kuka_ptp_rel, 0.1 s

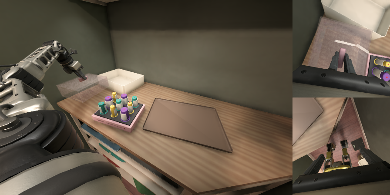R joints 123 41 -88 118 -57 98 -100, 317 -125 270, 0 0 -100, 0 -100 0, 110. L joints 90 98 -69 45 -91 83 -32, 252 795 181, 39 17 -90, 38 -92 0, 17. Torso joints 403. Base. Head 44 34. Camera 104 62 435, 60 58 -56, 70 -72 0

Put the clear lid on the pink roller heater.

L: PTP_REL {A1 0.52, A2 -0.06, A3 3.07, A4 1.98, A5 -1.61, A6 3.27, A7 -0.32}
L: GRIP(9.8)
